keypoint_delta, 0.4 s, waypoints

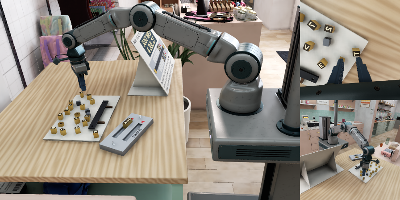R -344 562 1147, 0 100 -1, -45 1 89, 26. Base. Camera 629, -3 49 87, 100 6 0

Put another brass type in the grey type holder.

R491512512496501500498500502 B500500500
